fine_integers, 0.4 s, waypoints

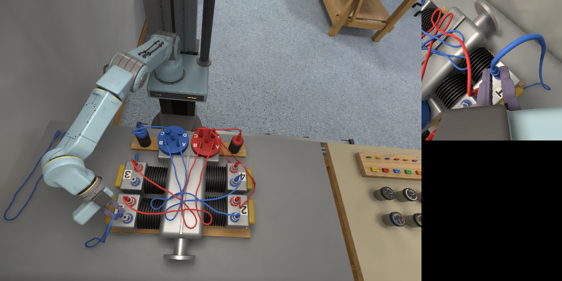R 816 -39 237, 42 59 -69, 82 -58 0, 12. Base. Camera 900 172 883, -47 7 -88, -3 99 10
81618,-3938,23701,-23077,-11939,-9843,1230,0,0,0

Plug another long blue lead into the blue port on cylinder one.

81749,-3907,22495,-23043,-11906,-9935,0,-1,-10,-1
